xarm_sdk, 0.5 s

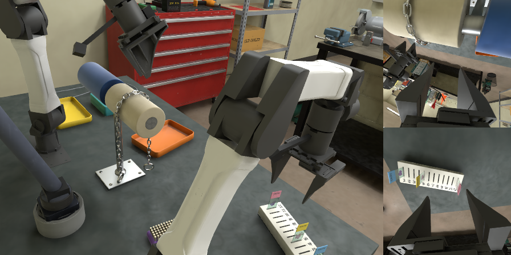R 398 -296 119, -4 1 -100, -6 100 1, 75. L 236 46 296, 43 -36 -83, 27 93 -27, 52. Camera -95 -516 535, 57 65 -50, 78 -62 8
right.set_servo_cartesian([398.0, -295.7, 118.5, 179.2, -2.0, -176.6])
right.set_gripper_position(850)
left.set_servo_cartesian([236.3, 45.6, 296.1, -162.2, 29.6, 172.7])
left.set_gripper_position(590)

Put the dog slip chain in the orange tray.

left.set_servo_cartesian([195.8, 12.4, 321.9, -173.2, 44.9, 157.5])
left.set_gripper_position(454)
